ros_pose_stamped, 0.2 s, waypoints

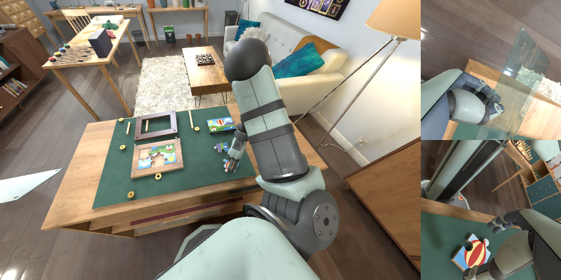R 303 -298 60, 0 0 -100, -44 90 -1, 69, tips 12 -2 104, 20 80 105, 5 80 105, -8 34 55. L 530 432 206, 82 -45 -35, 19 -36 91, 0, tips 13 -35 104, 17 -48 104, 4 -44 105, -10 -45 101. Base. Head -34 52. Camera 117 -39 600, 51 -34 -79, -56 -83 0
right_pose: {position: {x: 0.3030, y: -0.2979, z: 0.0603}, orientation: {x: -0.228, y: 0.974, z: -0.002, w: 0.001}}
right_gripper: {position: 0.0689}
right_thumb: {thumb_x: 0.0122, thumb_y: -0.0016, thumb_z: 0.1041}
right_index: {index_x: 0.0197, index_y: 0.0800, index_z: 0.1054}
right_middle: {middle_x: 0.0052, middle_y: 0.0799, middle_z: 0.1049}
right_ring: {ring_x: -0.0081, ring_y: 0.0342, ring_z: 0.0550}
left_pose: {position: {x: 0.5299, y: 0.4324, z: 0.2060}, orientation: {x: 0.750, y: 0.335, z: 0.344, w: 0.456}}
left_gripper: {position: 0.0000}
left_thumb: {thumb_x: 0.0129, thumb_y: -0.0346, thumb_z: 0.1037}
left_index: {index_x: 0.0172, index_y: -0.0475, index_z: 0.1039}
left_middle: {middle_x: 0.0044, middle_y: -0.0440, middle_z: 0.1050}
left_ring: {ring_x: -0.0097, ring_y: -0.0448, ring_z: 0.1008}
base: {forward: 0.0000, left: 0.0000, turn_left: 0.000}
head: {pan: -0.588, tilt: 0.911}

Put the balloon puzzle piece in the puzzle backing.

right_pose: {position: {x: 0.3035, y: -0.2990, z: 0.0514}, orientation: {x: -0.226, y: 0.974, z: -0.003, w: 0.002}}
right_gripper: {position: 0.0692}
right_thumb: {thumb_x: 0.0123, thumb_y: -0.0017, thumb_z: 0.1041}
right_index: {index_x: 0.0196, index_y: 0.0802, index_z: 0.1054}
right_middle: {middle_x: 0.0052, middle_y: 0.0801, middle_z: 0.1049}
right_ring: {ring_x: -0.0081, ring_y: 0.0342, ring_z: 0.0551}
left_pose: {position: {x: 0.5296, y: 0.4317, z: 0.2067}, orientation: {x: 0.749, y: 0.334, z: 0.345, w: 0.456}}
left_thumb: {thumb_x: 0.0087, thumb_y: -0.0488, thumb_z: 0.0970}
left_index: {index_x: 0.0171, index_y: -0.0435, index_z: 0.1025}
left_middle: {middle_x: 0.0041, middle_y: -0.0368, middle_z: 0.1017}
left_ring: {ring_x: -0.0097, ring_y: -0.0449, ring_z: 0.1007}
